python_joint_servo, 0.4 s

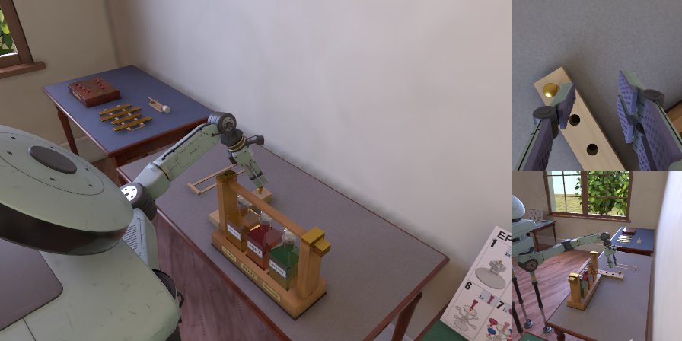R joints -69 94 73 68 -105 -84 -145, 824 290 921, 38 -28 -88, -59 -81 1, 43. Torso joints 578. Base. Camera 73 -469 1692, 57 59 -57, 72 -70 -1
arm.servo_j([-1.204, 1.647, 1.281, 1.194, -1.825, -1.467, -2.537])
arm.gripper.move(0.043)
torso.move(0.578)
base.move(0.000, 0.000, 0.000)

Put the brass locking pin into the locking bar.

arm.servo_j([-1.159, 1.571, 1.300, 1.000, -1.789, -1.356, -2.442])
